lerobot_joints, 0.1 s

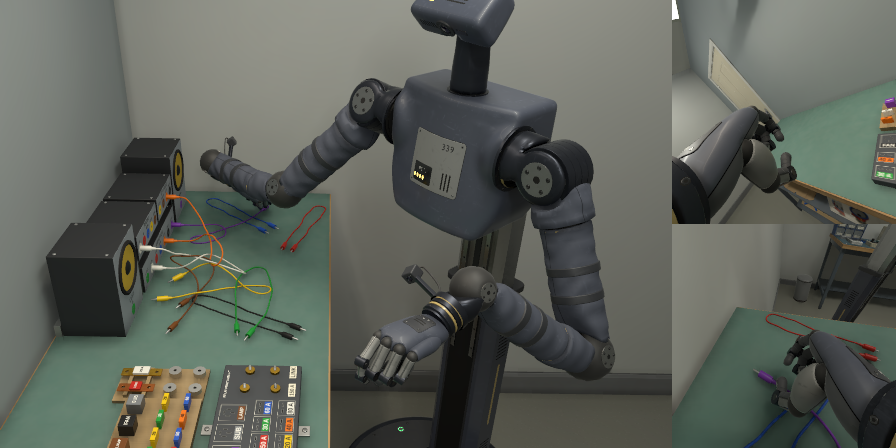R joints 26 32 87 56 -68 -106 150, 68 -705 42, -39 -29 -87, -60 80 0, 10, tips 17 29 106, 18 64 108, 7 44 74, -10 40 66, -21 39 59. L joints 2 27 -2 134 8 -62 23, 527 259 264, 58 0 -82, -82 0 -58, 9, tips 18 -30 106, 18 -65 108, 7 -43 74, -10 -40 66, -21 -39 59. Torso joints 832. Base. Camera 1036 760 929, -57 -66 -48, -76 64 2
{"right_j1.pos": 26.4, "right_j2.pos": 31.6, "right_j3.pos": 87.3, "right_j4.pos": 55.7, "right_j5.pos": -67.9, "right_j6.pos": -105.5, "right_j7.pos": 150.5, "right_grip.pos": 10, "right_thumb_x.pos": 17.5, "right_thumb_y.pos": 29.4, "right_thumb_z.pos": 106.4, "right_index_x.pos": 18.0, "right_index_y.pos": 64.5, "right_index_z.pos": 107.8, "right_middle_x.pos": 6.6, "right_middle_y.pos": 43.8, "right_middle_z.pos": 74.1, "right_ring_x.pos": -9.9, "right_ring_y.pos": 40.0, "right_ring_z.pos": 65.9, "right_little_x.pos": -21.4, "right_little_y.pos": 39.4, "right_little_z.pos": 59.4, "left_j1.pos": 2.1, "left_j2.pos": 27.3, "left_j3.pos": -2.4, "left_j4.pos": 134.2, "left_j5.pos": 7.6, "left_j6.pos": -62.2, "left_j7.pos": 23.2, "left_grip.pos": 10, "left_thumb_x.pos": 17.6, "left_thumb_y.pos": -29.7, "left_thumb_z.pos": 106.2, "left_index_x.pos": 17.5, "left_index_y.pos": -64.7, "left_index_z.pos": 107.6, "left_middle_x.pos": 6.5, "left_middle_y.pos": -43.5, "left_middle_z.pos": 74.1, "left_ring_x.pos": -9.7, "left_ring_y.pos": -40.1, "left_ring_z.pos": 66.1, "left_little_x.pos": -21.0, "left_little_y.pos": -38.6, "left_little_z.pos": 59.2, "t1.pos": 832.4, "forward.pos": 0.0, "left.pos": 0.0, "turn_left.pos": 0.0}

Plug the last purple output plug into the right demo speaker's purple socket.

{"right_j1.pos": 27.2, "right_j2.pos": 33.0, "right_j3.pos": 90.5, "right_j4.pos": 52.4, "right_j5.pos": -70.4, "right_j6.pos": -102.3, "right_j7.pos": 151.2, "right_grip.pos": 10, "right_thumb_x.pos": 17.4, "right_thumb_y.pos": 29.7, "right_thumb_z.pos": 105.9, "right_index_x.pos": 17.9, "right_index_y.pos": 64.5, "right_index_z.pos": 107.8, "right_middle_x.pos": 6.6, "right_middle_y.pos": 43.2, "right_middle_z.pos": 73.4, "right_ring_x.pos": -9.9, "right_ring_y.pos": 40.1, "right_ring_z.pos": 65.2, "right_little_x.pos": -21.2, "right_little_y.pos": 39.5, "right_little_z.pos": 59.3, "left_j1.pos": 2.1, "left_j2.pos": 27.3, "left_j3.pos": -2.5, "left_j4.pos": 134.3, "left_j5.pos": 7.5, "left_j6.pos": -62.4, "left_j7.pos": 23.2, "left_grip.pos": 10, "left_thumb_x.pos": 17.6, "left_thumb_y.pos": -29.7, "left_thumb_z.pos": 106.2, "left_index_x.pos": 17.3, "left_index_y.pos": -64.4, "left_index_z.pos": 107.5, "left_middle_x.pos": 6.5, "left_middle_y.pos": -43.6, "left_middle_z.pos": 74.3, "left_ring_x.pos": -9.7, "left_ring_y.pos": -40.2, "left_ring_z.pos": 65.5, "left_little_x.pos": -21.2, "left_little_y.pos": -38.8, "left_little_z.pos": 58.8, "t1.pos": 832.1, "forward.pos": 0.0, "left.pos": 0.0, "turn_left.pos": 0.0}
